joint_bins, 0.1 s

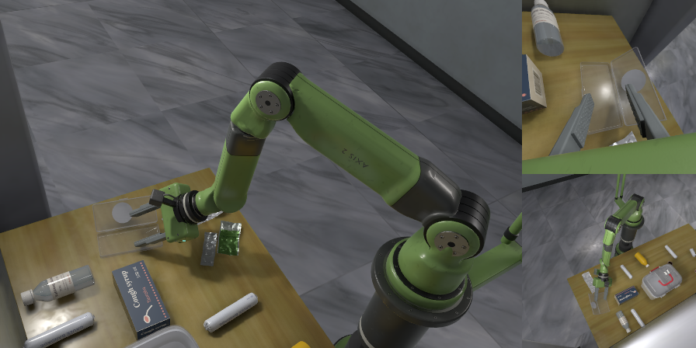R joints -32 67 106 142 52 -44, 422 348 769, 45 63 -63, 88 -20 43, 54. Camera -214 552 1616, 56 -44 -70, -51 -85 13

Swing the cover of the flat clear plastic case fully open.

131 128 122 112 120 152 133
